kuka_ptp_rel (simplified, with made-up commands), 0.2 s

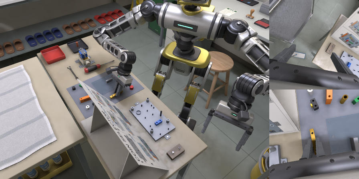R joints 47 51 -63 124 -140 96 84, 420 -221 22, 37 -15 -91, -37 -93 0, 11. L joints 69 55 -52 97 -114 87 28, 552 299 181, 47 -5 -88, -11 -99 0, 110. Torso joints 365. Base. Camera 1008 202 803, -61 -33 -73, -47 88 0

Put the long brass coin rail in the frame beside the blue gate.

R: PTP_REL {A1 2.23, A2 0.25, A3 1.41, A4 1.25, A5 3.11, A6 1.28, A7 -2.93}
R: GRIP(0.0)
